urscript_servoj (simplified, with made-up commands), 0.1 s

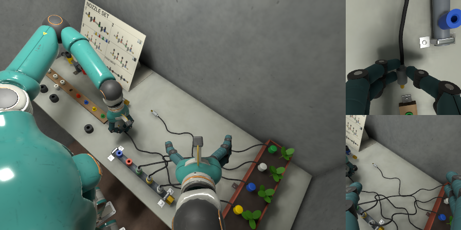R joints 72 84 -11 132 97 -68 102, 432 -145 391, 57 59 -58, 80 -56 22, 126, tips 0 -75 146, 12 74 147, -12 74 147. L joints 92 75 -84 136 85 -69 90, 332 173 65, -2 -11 -99, -99 -13 4, 9, tips 0 12 143, 12 -12 145, -12 -16 146. Torso joints 445. Base. Camera 237 -269 850, 35 42 -84, 84 -55 7
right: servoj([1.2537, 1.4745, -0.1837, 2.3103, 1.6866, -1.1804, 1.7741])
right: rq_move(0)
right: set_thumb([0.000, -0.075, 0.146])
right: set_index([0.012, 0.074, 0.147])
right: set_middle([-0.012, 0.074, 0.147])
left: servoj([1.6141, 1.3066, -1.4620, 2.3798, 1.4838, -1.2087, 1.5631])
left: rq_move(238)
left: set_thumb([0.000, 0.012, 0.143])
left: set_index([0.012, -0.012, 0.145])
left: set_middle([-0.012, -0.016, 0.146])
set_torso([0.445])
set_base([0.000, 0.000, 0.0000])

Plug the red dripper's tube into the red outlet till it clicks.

right: servoj([1.2544, 1.4743, -0.1847, 2.3103, 1.6859, -1.1810, 1.7746])
left: servoj([1.5792, 1.4148, -1.3959, 2.4061, 1.5896, -1.0694, 1.4139])
left: rq_move(255)
left: set_thumb([0.000, -0.013, 0.129])
left: set_index([0.012, 0.007, 0.136])
left: set_middle([-0.012, 0.007, 0.136])
set_base([0.000, 0.000, -0.0001])
